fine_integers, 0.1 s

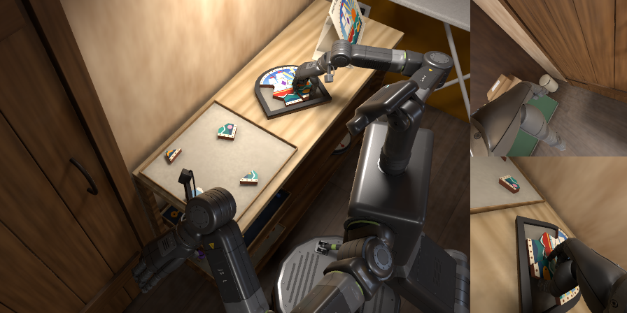R 332 -484 50, -1 -1 -100, 100 2 -1, 25, tips 15 18 124, 15 73 126, 6 44 69, -10 41 61, -22 40 56. L 446 396 365, 0 0 -100, -76 -65 0, 96, tips 15 12 123, 21 -106 124, 4 -106 125, -13 -107 122, -28 -104 102. Base. Camera 189 665 1240, 20 -54 -82, -95 -33 -1
33224,-48413,4972,-21955,-22454,197,2526,1478,1791,12396,1526,7263,12555,641,4372,6922,-992,4073,6145,-2179,4018,5577,44595,39614,36452,28453,-13211,19,9600,1505,1203,12307,2109,-10566,12423,400,-10620,12530,-1253,-10690,12154,-2813,-10436,10222,0,0,0

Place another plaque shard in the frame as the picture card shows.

33200,-48408,4988,-21958,-22456,193,2557,1478,1691,12396,1527,7363,12555,641,4372,6822,-993,4188,6135,-2144,4024,5584,44573,39596,36468,28445,-13208,6,9600,1505,1203,12307,2109,-10566,12423,400,-10620,12530,-1253,-10690,12154,-2813,-10437,10222,-1,2,1
